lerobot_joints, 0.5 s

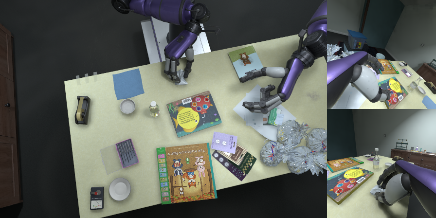R joints 0 6 -54 114 -60 -106 118, 545 -151 35, 59 -3 -81, 25 -94 22, 33, tips 26 52 217, 42 111 219, 11 112 219, -17 70 116, -38 68 104. L joints 44 45 -56 101 82 -30 43, 758 94 223, -15 -83 -53, -98 17 0, 95, tips 27 -22 217, 41 -143 220, 11 -143 219, -17 -70 115, -37 -68 104. Torso joints 535. Camera 985 -352 1157, -24 6 -97, 22 98 0
{"right_j1.pos": 0.2, "right_j2.pos": 5.6, "right_j3.pos": -53.8, "right_j4.pos": 113.7, "right_j5.pos": -60.3, "right_j6.pos": -105.9, "right_j7.pos": 117.6, "right_grip.pos": 20, "right_thumb_x.pos": 26.4, "right_thumb_y.pos": 52.1, "right_thumb_z.pos": 217.4, "right_index_x.pos": 41.6, "right_index_y.pos": 110.6, "right_index_z.pos": 219.1, "right_middle_x.pos": 11.1, "right_middle_y.pos": 111.5, "right_middle_z.pos": 219.2, "right_ring_x.pos": -17.2, "right_ring_y.pos": 70.1, "right_ring_z.pos": 115.7, "right_little_x.pos": -37.6, "right_little_y.pos": 68.5, "right_little_z.pos": 103.8, "left_j1.pos": 44.0, "left_j2.pos": 45.4, "left_j3.pos": -55.7, "left_j4.pos": 101.4, "left_j5.pos": 82.1, "left_j6.pos": -30.5, "left_j7.pos": 42.9, "left_grip.pos": 56, "left_thumb_x.pos": 26.7, "left_thumb_y.pos": -21.8, "left_thumb_z.pos": 217.3, "left_index_x.pos": 41.4, "left_index_y.pos": -142.7, "left_index_z.pos": 219.6, "left_middle_x.pos": 11.4, "left_middle_y.pos": -142.8, "left_middle_z.pos": 219.4, "left_ring_x.pos": -17.2, "left_ring_y.pos": -70.2, "left_ring_z.pos": 115.3, "left_little_x.pos": -37.3, "left_little_y.pos": -68.3, "left_little_z.pos": 104.0, "t1.pos": 535.0}

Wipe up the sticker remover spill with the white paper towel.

{"right_j1.pos": 1.3, "right_j2.pos": 1.2, "right_j3.pos": -50.6, "right_j4.pos": 114.4, "right_j5.pos": -59.4, "right_j6.pos": -110.6, "right_j7.pos": 107.6, "right_grip.pos": 20, "right_thumb_x.pos": 26.7, "right_thumb_y.pos": 51.9, "right_thumb_z.pos": 217.7, "right_index_x.pos": 41.3, "right_index_y.pos": 110.5, "right_index_z.pos": 219.4, "right_middle_x.pos": 11.1, "right_middle_y.pos": 111.4, "right_middle_z.pos": 219.2, "right_ring_x.pos": -17.2, "right_ring_y.pos": 70.1, "right_ring_z.pos": 115.7, "right_little_x.pos": -37.3, "right_little_y.pos": 68.5, "right_little_z.pos": 104.3, "left_j1.pos": 44.0, "left_j2.pos": 45.3, "left_j3.pos": -55.7, "left_j4.pos": 101.4, "left_j5.pos": 82.0, "left_j6.pos": -30.5, "left_j7.pos": 43.0, "left_grip.pos": 56, "left_thumb_x.pos": 26.7, "left_thumb_y.pos": -21.6, "left_thumb_z.pos": 217.3, "left_index_x.pos": 41.3, "left_index_y.pos": -142.8, "left_index_z.pos": 219.7, "left_middle_x.pos": 11.4, "left_middle_y.pos": -142.8, "left_middle_z.pos": 219.4, "left_ring_x.pos": -17.2, "left_ring_y.pos": -70.2, "left_ring_z.pos": 114.8, "left_little_x.pos": -37.1, "left_little_y.pos": -67.6, "left_little_z.pos": 104.1, "t1.pos": 535.1}
